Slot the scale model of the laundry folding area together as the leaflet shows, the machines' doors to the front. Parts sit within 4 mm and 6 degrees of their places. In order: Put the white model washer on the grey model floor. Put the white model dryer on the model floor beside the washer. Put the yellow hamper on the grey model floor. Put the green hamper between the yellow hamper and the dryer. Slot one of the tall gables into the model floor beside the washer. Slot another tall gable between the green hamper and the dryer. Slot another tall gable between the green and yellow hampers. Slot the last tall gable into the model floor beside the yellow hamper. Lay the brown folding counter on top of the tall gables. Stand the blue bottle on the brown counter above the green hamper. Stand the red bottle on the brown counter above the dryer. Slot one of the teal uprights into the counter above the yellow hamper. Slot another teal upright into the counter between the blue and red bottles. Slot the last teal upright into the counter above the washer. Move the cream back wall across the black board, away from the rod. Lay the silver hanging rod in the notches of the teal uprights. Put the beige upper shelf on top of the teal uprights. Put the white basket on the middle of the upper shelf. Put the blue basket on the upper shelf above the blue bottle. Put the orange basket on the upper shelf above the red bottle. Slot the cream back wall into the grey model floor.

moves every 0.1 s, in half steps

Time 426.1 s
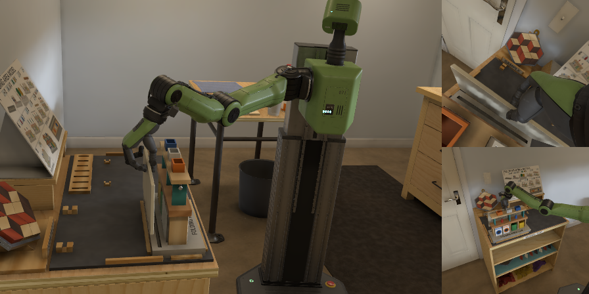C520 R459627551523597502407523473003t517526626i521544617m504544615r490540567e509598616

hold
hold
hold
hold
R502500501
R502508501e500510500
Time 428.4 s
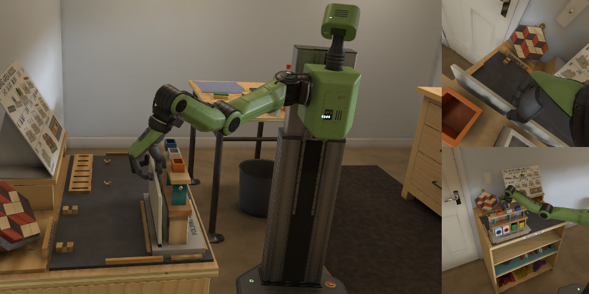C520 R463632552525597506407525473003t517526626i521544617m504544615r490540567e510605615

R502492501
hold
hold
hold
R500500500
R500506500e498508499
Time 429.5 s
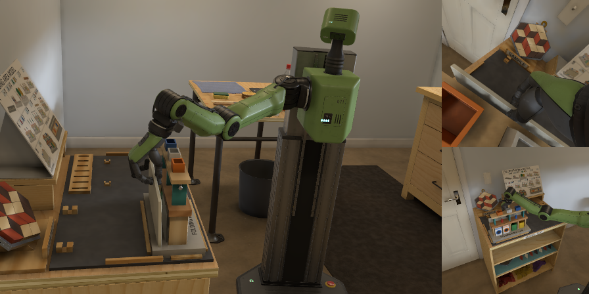C520 R463636552525597506407525473003t517526626i521544617m504544615r490540567e510608615

hold
hold
R500500500
R500504500e500506500
R502510501e500514500
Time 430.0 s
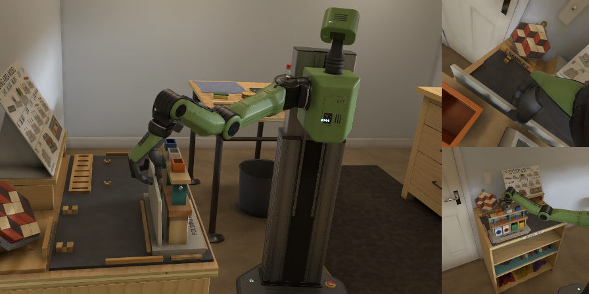C520 R463636552525597506407525473003t517526626i521544617m504544615r490540567e510608615

R502514501e500518500
R500510500e500514500
Re500506500
hold
hold
R501502498t499503499i500500501m500500501
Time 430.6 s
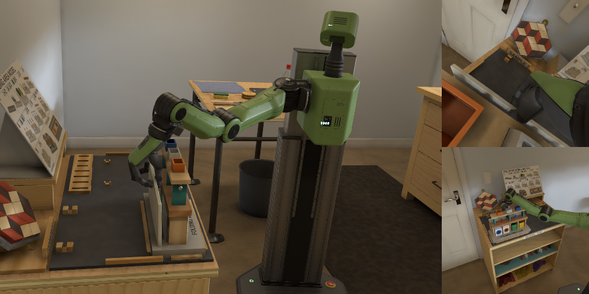C520 R463638552525597506407525473003t517526626i521544617m504544615r490540567e510611615

Rt500501500i500500501m500500501
Rt500499500i500501500m500501500
R500502500500500500500t500498500i500502499m499503500
Rt500497500i500503500m499504500
Rt500495499i501509502m498509502
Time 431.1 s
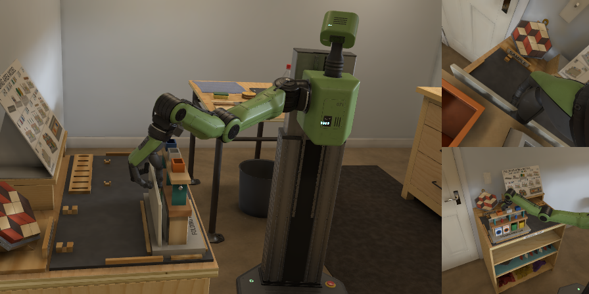C520 R463638552525597506407525473010t516522626i521547618m503548616r490540567e510611615

Rt500497499i502516505m499515506
Rt499498499i502517506m500516508
Rt499500499i502513504m502513506
Rt498501499i501508502m502508503
Ri501505501m503505501
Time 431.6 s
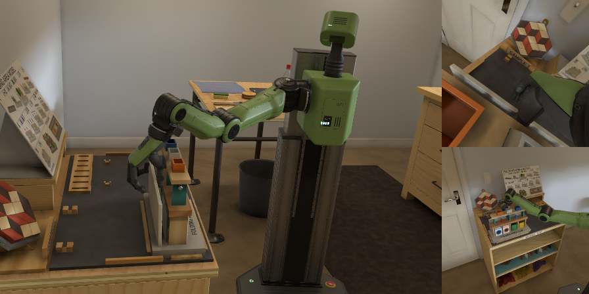C520 R463638552525597506407525473031t515522624i524568625m504568624r490540567e510611615

Rt499501500i500503501m502503501
hold
hold
R500496500
R502488501e500490500
R502474501e500476500
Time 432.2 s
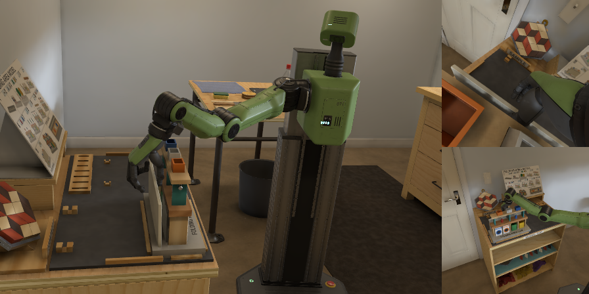C520 R463637552525597506407525473032t515523624i523570625m506570625r490540567e510610615

R500460500e500460500
R500448500e500450500
R500438500e500446500
R501442498e500448500
R501448498e500450500
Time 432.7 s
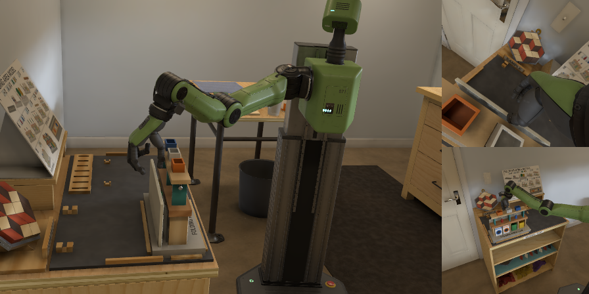C520 R463623552525597506407525472032t515523624i523570625m506570625r490540567e510598615

R501452498e500452500
R500452500e500452500
R500452500e500452500
R500452500e500452500
R501454498e500452500
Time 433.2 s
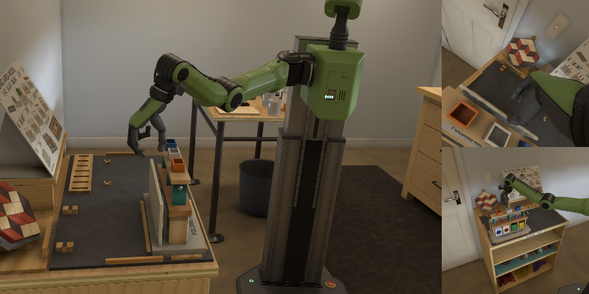C520 R463612552525597506407525472032t515523624i523570625m506570625r490540567e510586615

R501464498e501456498
R501478498e501472498
hold
R500500500
hold
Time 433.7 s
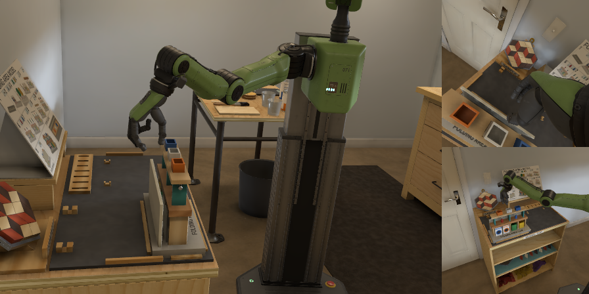C520 R463607552525597506407525473032t515523624i523570625m506570625r490540567e510580615

hold
hold
R500496500
R500486500e500486500
R500472500e500470500
R500454500e500456500
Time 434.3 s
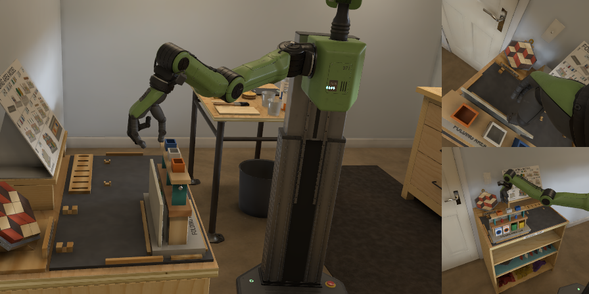C520 R463604552525597506407525473032t515523624i523570625m506570625r490540567e510577615

R502446501e500450500
R502436501e498446499
R500442500e500448500
R500448500e500450500
R501452498e500452500
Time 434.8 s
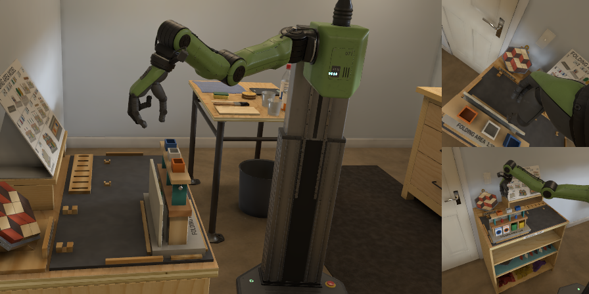C520 R463590552525597506407525472032t515523624i523570625m506570625r490540567e510564615

R501452498e500452500
R501454498e500452500
R500460500e500454500
R500474500e500466500
hold
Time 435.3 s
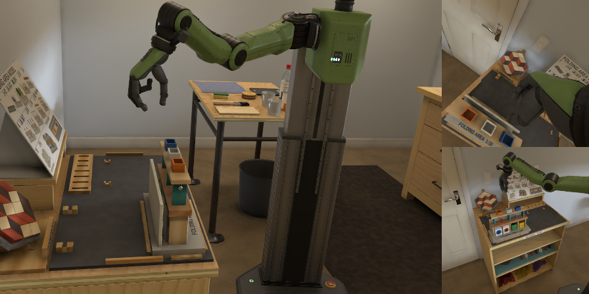C520 R463580552525597506407525473032t515523624i523570625m506570625r490540567e510552615

hold
hold
hold
hold
hold
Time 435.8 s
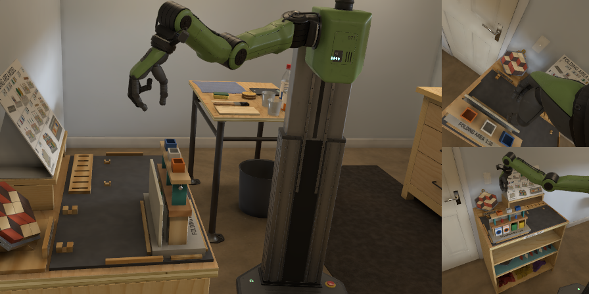C520 R463580552525597506407525473032t515523624i523570625m506570625r490540567e510552615

hold
hold
hold
hold
hold
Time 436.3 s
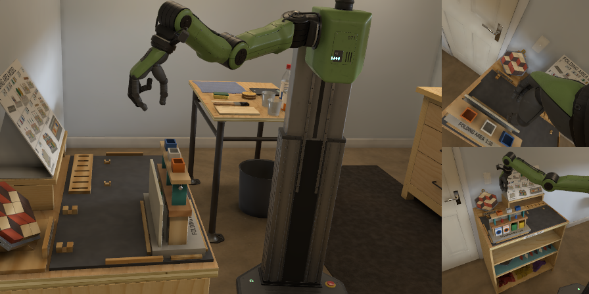C520 R463580552525597506407525473032t515523624i523570625m506570625r490540567e510552615

done
